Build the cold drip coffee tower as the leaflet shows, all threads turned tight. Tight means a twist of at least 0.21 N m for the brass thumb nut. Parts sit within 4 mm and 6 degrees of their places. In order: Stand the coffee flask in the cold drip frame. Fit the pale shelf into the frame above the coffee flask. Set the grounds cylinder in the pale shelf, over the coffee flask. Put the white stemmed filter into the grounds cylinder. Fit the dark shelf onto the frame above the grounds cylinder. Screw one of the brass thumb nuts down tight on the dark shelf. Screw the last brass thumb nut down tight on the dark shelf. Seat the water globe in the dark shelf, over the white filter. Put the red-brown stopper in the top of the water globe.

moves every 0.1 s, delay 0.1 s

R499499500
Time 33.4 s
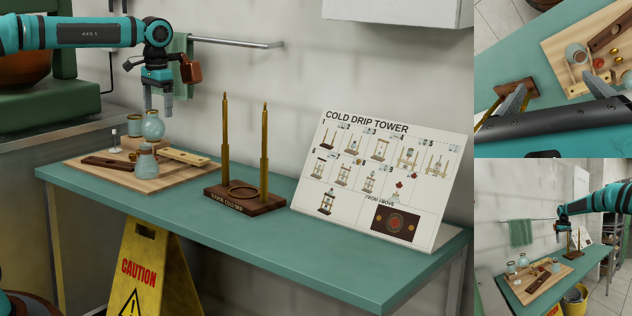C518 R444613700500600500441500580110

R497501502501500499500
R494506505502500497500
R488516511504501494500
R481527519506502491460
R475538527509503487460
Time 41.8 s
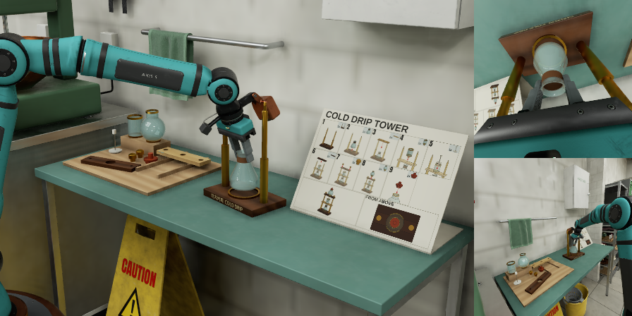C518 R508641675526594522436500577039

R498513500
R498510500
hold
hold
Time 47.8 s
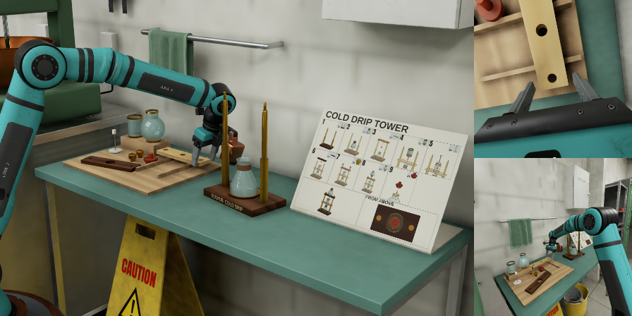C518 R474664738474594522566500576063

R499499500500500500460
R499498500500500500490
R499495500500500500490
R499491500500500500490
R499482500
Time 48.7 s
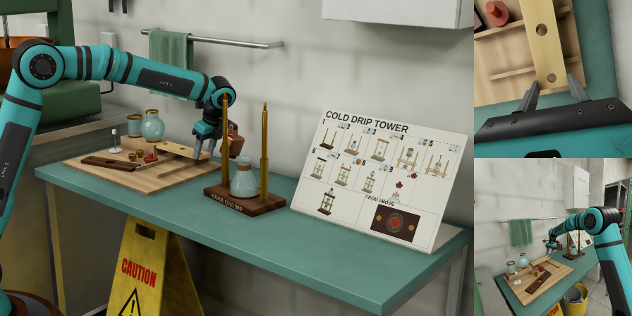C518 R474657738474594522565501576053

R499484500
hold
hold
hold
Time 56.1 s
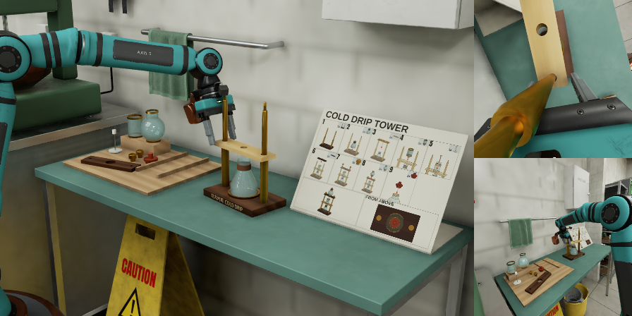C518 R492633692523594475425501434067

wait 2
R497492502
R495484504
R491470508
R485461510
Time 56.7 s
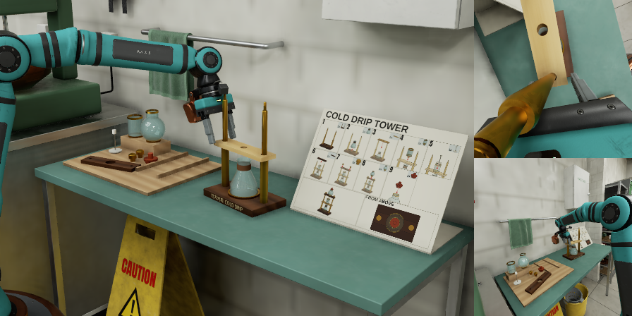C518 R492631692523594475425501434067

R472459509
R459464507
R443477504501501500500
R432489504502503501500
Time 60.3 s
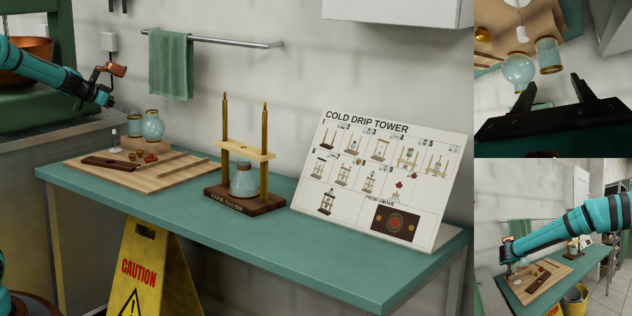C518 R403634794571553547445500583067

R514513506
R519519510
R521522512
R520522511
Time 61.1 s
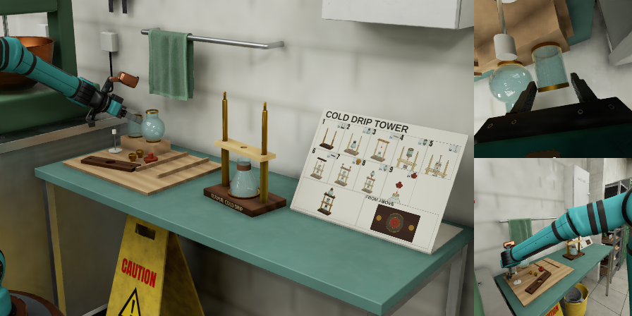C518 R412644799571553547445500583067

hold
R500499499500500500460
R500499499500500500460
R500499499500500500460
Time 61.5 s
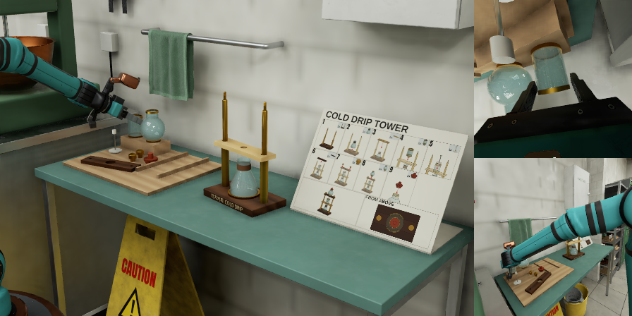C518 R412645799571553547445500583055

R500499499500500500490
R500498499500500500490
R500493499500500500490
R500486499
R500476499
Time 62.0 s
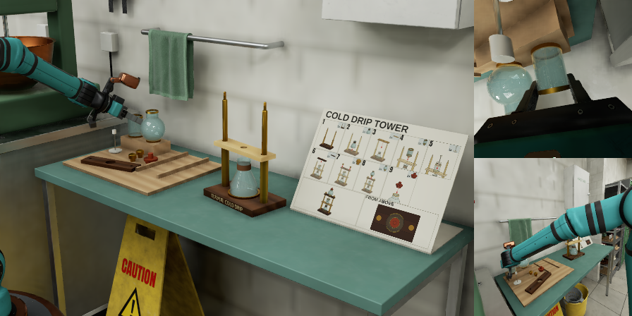C518 R412644800571553547445500583054

R500469499
R500471499
R500477498
R499486498
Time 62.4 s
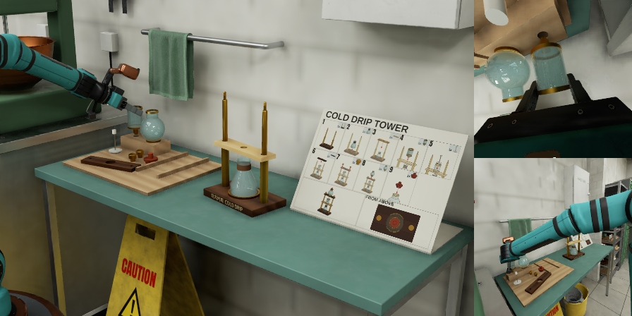C518 R413636800571553547445500583054

hold
R499497499
R500498499
hold
hold
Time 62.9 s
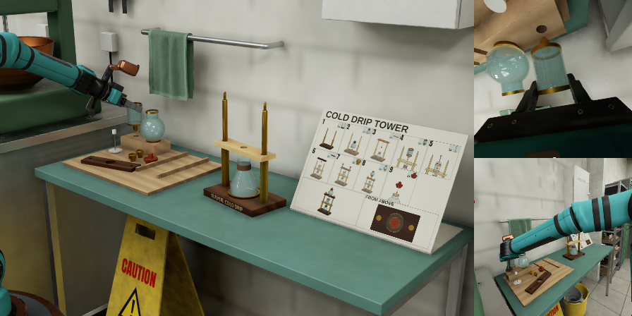C518 R412634800571553547445500583054

hold
hold
R500498498
R501498498
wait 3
R497493496
R494485492
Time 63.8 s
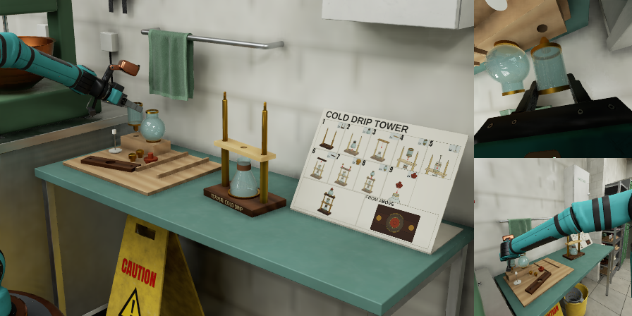C518 R413634799571553547445500583054

R488471485
R484459477
R487452464
R495451452
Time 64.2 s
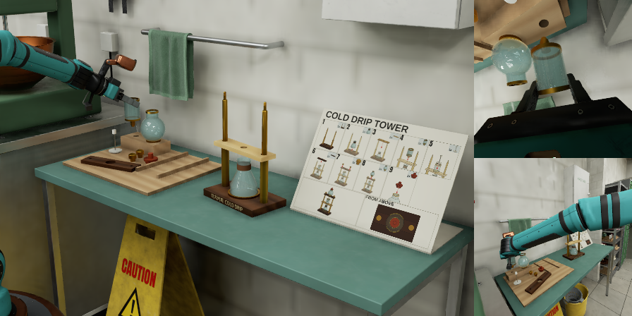C518 R410627796571553547445500583054

R509458441500499500500
R521466434500498500500
R531476430
R537482429500498499500
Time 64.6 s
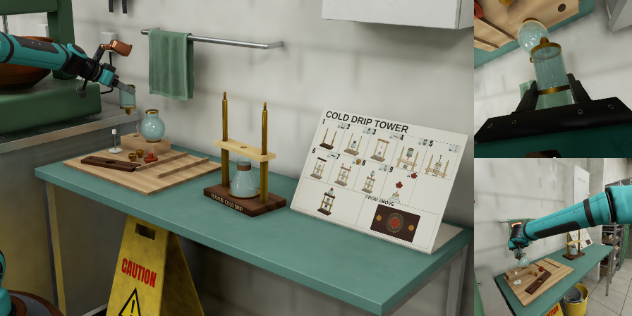C518 R411613779570553547444500583054

R541487429
R543490429500498500500
R544491430
R544492430500498500500
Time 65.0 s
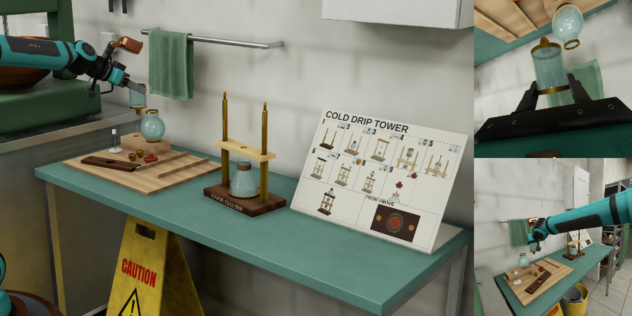C518 R424608756569553549442500581054

R544492430
R544492430500499499500
R544492430500499499500
R544493430499498500500
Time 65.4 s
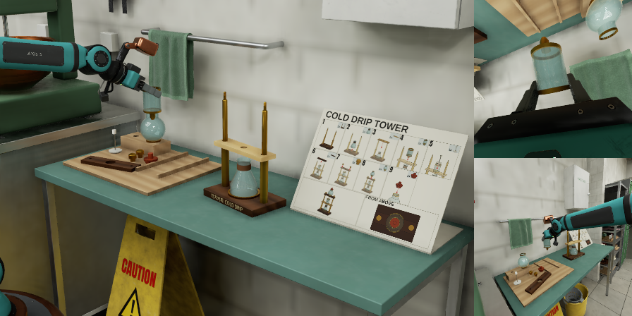C518 R439606733567553551440499580054

R545493430499498500500
R545493430499498500500
R545492431
R546493432500498499500
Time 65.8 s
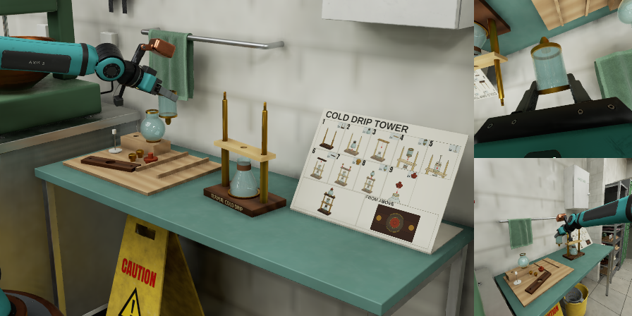C518 R454604710566554553438499578054

R548494434
R553496437500498500500
R559500444
R565503452500499500500
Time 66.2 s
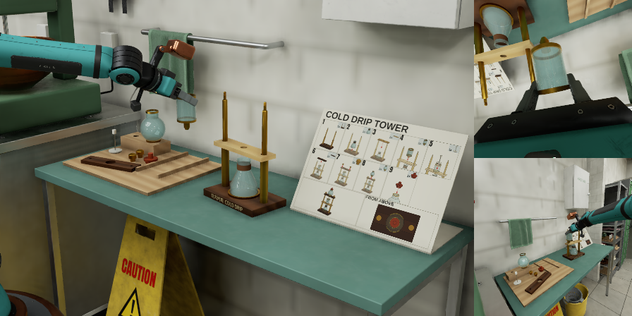C518 R470602688565553554436500577054

R569507466500499500500
R570510480
R563512492
R553511499
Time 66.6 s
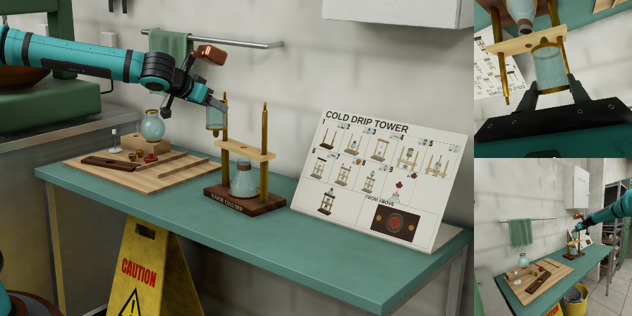C518 R493604675564554555435499576054

R537507502
R523504502
R511501501
R504500501
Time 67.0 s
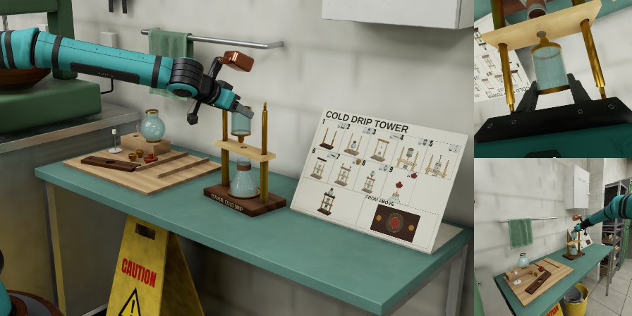C518 R508607675564554555435499576054

hold
hold
hold
hold
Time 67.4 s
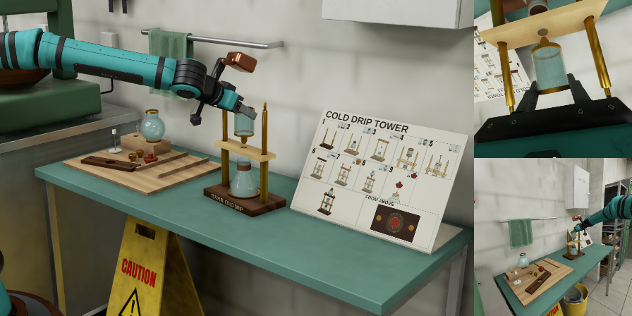C518 R510608676564553555435499576054

hold
hold
R497498501
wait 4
R499501500
R499505500
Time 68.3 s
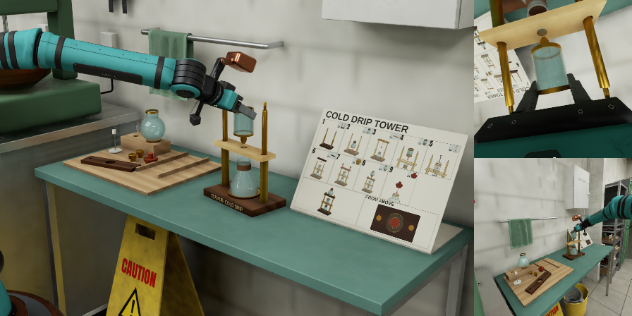C518 R509608676564553555435499576054

R499511500
R498515500
R498518500
R498517500
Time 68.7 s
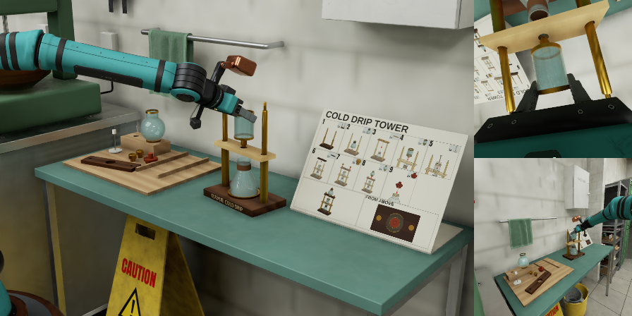C518 R510611676564553555435499576054

R499514500
R499510500
R498505500
hold
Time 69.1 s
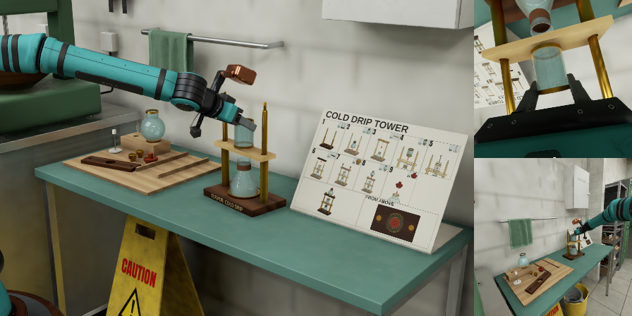C518 R510617676564553555435499576054

hold
hold
R499499500500500500516
hold
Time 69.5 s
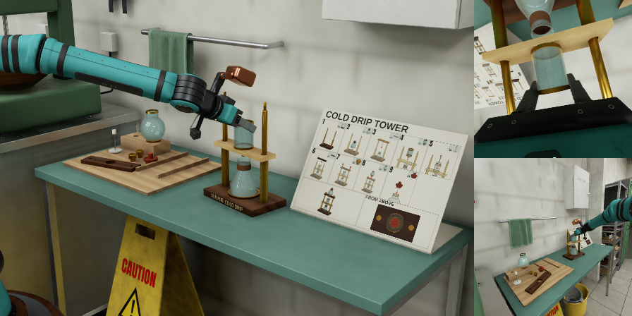C518 R509617676564553555435500576054

hold
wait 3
R494495497
R488491493
R475484486
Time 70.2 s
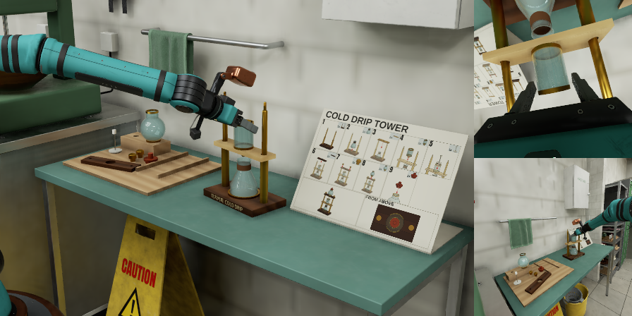C518 R509617675564553555435499576070

R462480483
R448482490
R438487501499499501500
R432497518497498503500
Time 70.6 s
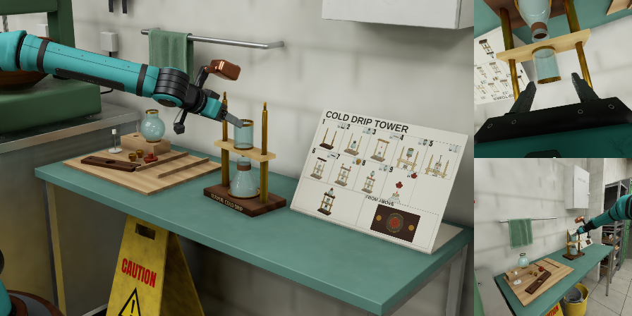C518 R497612671564553555435499576070

R431504532495497505500
R433511545493496508500
R435514551491495510500
R438516555490494511500
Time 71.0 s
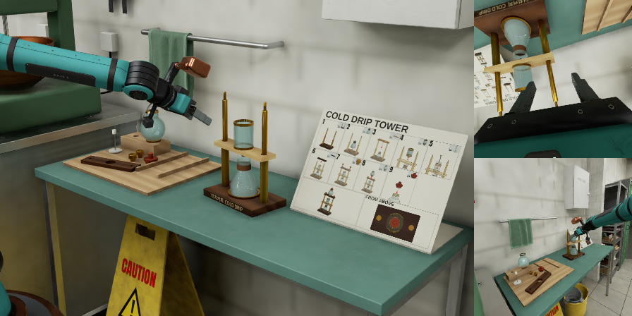C518 R474613681559560554433500574070

R439517557489493512469
R441517558488493512500
R442517559488493512500
R443518559487493512500
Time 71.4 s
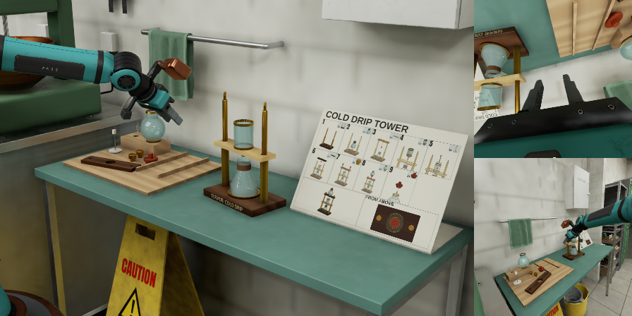C518 R454619700547573549428500569039

R442518559487493512500
R442517558487492512500
R442517558487492512500
R443517558487492512500
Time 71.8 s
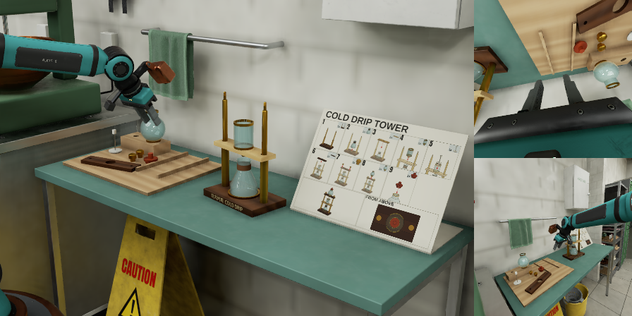C518 R435626719534585540423501563039

R443517559487493511500
R443517559487493511500
R442517558486493511500
R443517558486493511500
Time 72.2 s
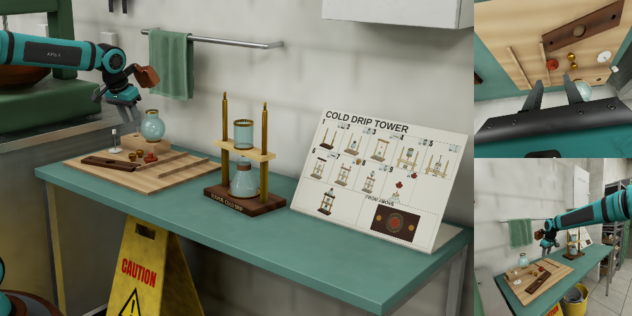C518 R417632738520594528418501557039

R443517559486493510500
R446516560486493510500
R449515561486493509500
R459514561487494509500
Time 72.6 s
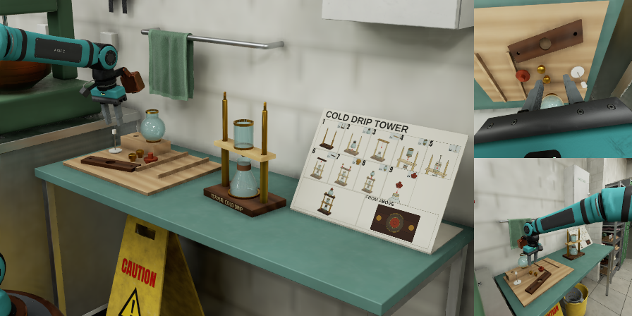C518 R398637757509599513414501550039

R471512558489495507500
R490508550493496505500
R505504541
R512501529499499502500
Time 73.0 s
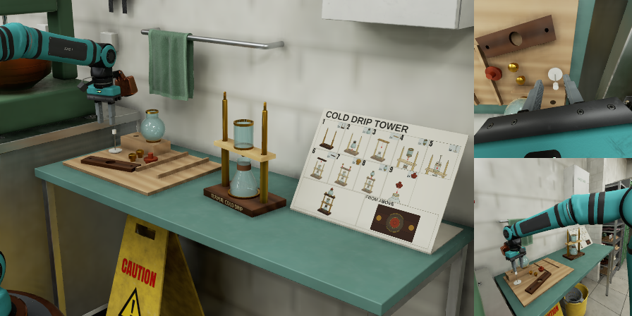C518 R390641775502600501411501545039

R513500518
R508499509
hold
hold
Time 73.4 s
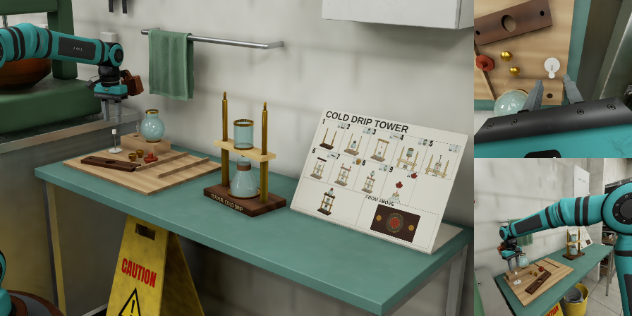C518 R393641782500600500411500545039

hold
hold
R500499499
R501499499
R502499498
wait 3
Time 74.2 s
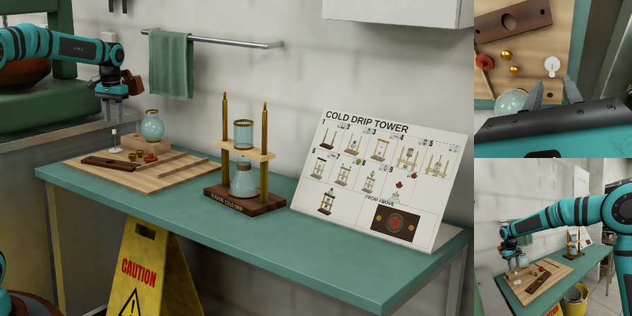C518 R394642782500600500411500545039

R499503498
R499509497
R499516497
R500521497
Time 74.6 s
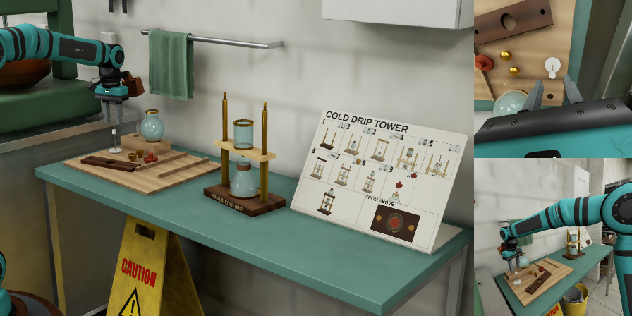C518 R394643782500600500411500545039

R500519498
R500515499
R500508499
hold
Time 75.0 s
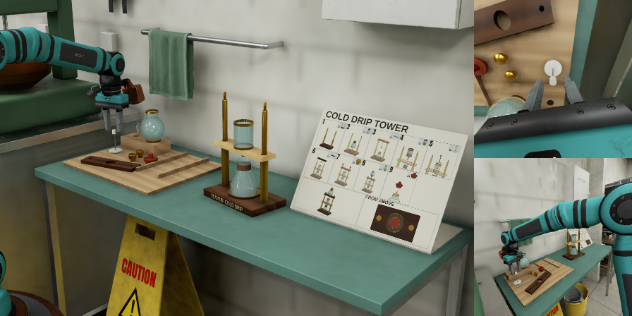C518 R394650781500600500411500545039

hold
R500498499500500500460
hold
hold
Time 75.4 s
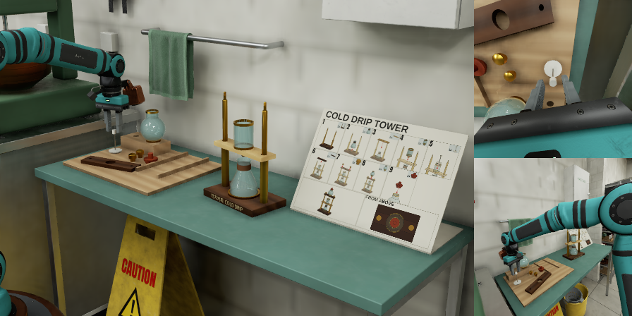C518 R394650781500600500411500545023

hold
hold
R500495498
R500490498
R500482498
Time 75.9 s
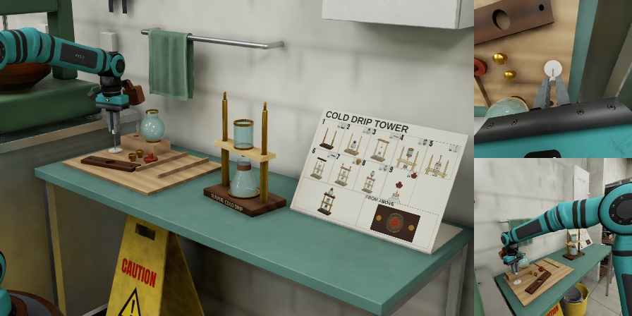C518 R394650781500600500411500545012

R499475499
R499472499
R499473499
R500478499
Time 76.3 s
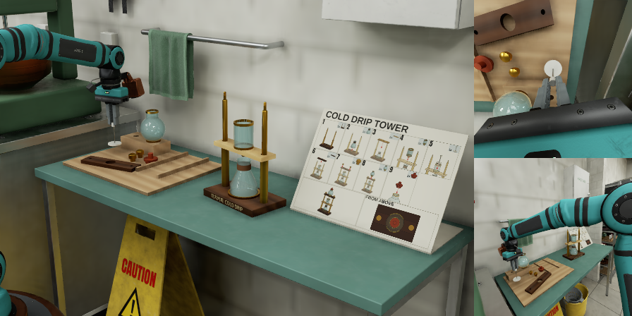C518 R394643781500600500411500545012

R500484499
hold
hold
hold
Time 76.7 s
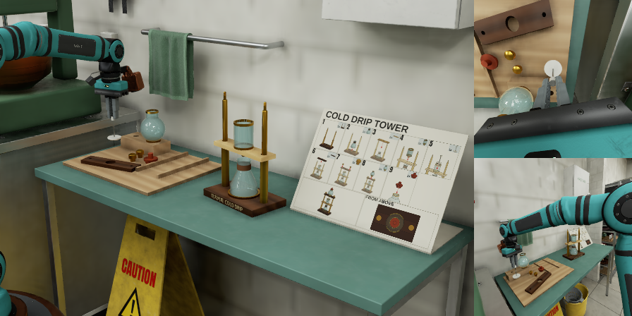C518 R394638781500600500411500545012

hold
R496494495
R492490489
R486482480
R485475470
R494469458500502500500
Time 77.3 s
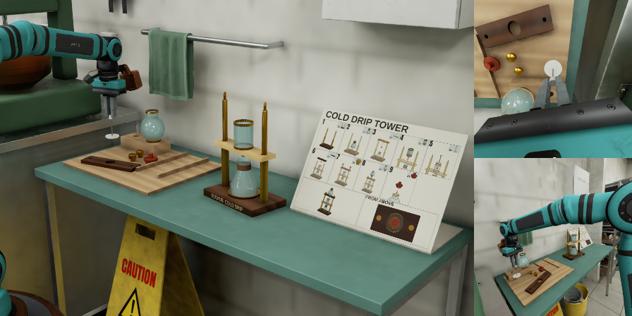C518 R392636779500600500411500545012

R508466447500503500500
R525466440500505500500
R537468438500506500500
R545470439499507500500
